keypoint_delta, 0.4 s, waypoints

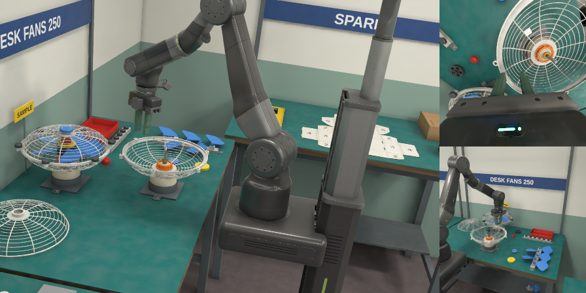R -184 674 1681, -3 100 -5, 77 0 -63, 29. Base. Camera 865, 4 39 92, 99 -12 0

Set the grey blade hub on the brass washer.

R388556578488498486488498486 B500500500
